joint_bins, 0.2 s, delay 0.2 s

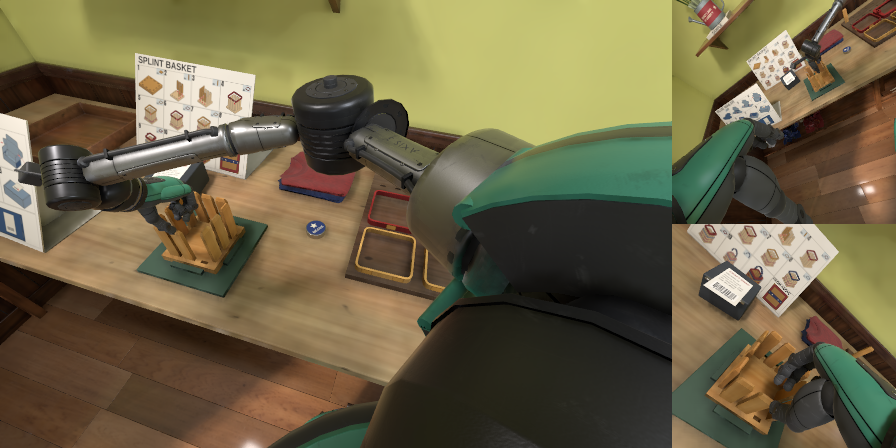R joints 87 18 -96 78 52 -99 116, 569 -102 149, 0 -3 -100, 56 -83 3, 20, tips 15 30 125, 24 64 125, 6 65 125, -10 40 64, -21 39 59. L joints -14 94 58 87 119 -103 -37, 361 457 487, 0 1 -100, -66 75 1, 96, tips 15 12 123, 21 -106 124, 4 -106 125, -13 -107 122, -28 -104 102. Torso joints 311. Base. Head -44 45. Camera 85 -56 567, 47 -49 -73, -69 -72 4

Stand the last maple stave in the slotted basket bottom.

130 156 124 147 127 135 123 52 128 128 128 128 128 128 128 128 128 128 128 128 128 128 128 128 127 128 128 127 128 127 255 128 128 128 128 128 128 128 128 128 128 128 128 128 128 128 129 128 128 128 128 128
